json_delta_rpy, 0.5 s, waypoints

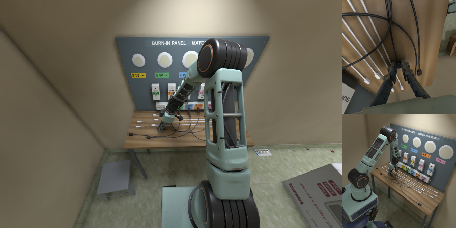R 492 197 25, 0 38 -93, -100 1 0, 16. Base. Camera 0 133 684, 69 -1 -72, -2 -100 0

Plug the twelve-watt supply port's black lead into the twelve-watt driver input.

{"arm": {"position": {"x": -20.4, "y": -14.5, "z": 39.9}, "rotation": {"roll": 0.0, "pitch": 0.4, "yaw": -6.3}, "grip": 0.06}, "base": {"forward": 0.1, "left": 0.0, "turn_left": 0.0}}
